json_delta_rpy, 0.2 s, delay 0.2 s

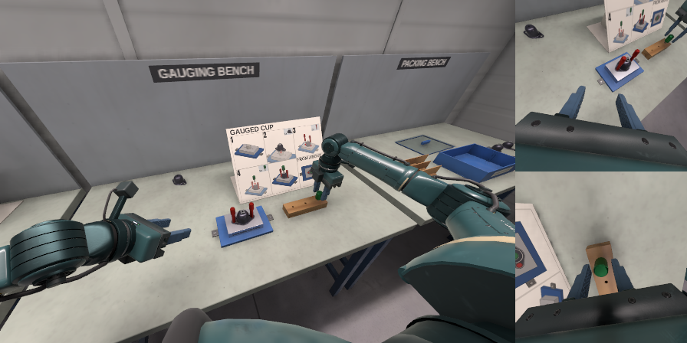R 488 -410 915, 1 0 -100, -100 -2 -1, 37. L 415 79 1016, 52 -50 -70, -70 -72 -1, 56. Base. Camera 112 -28 1374, 76 -26 -60, -32 -95 0

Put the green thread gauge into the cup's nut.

{"right": {"position": {"x": -0.3, "y": 0.0, "z": -0.7}}}
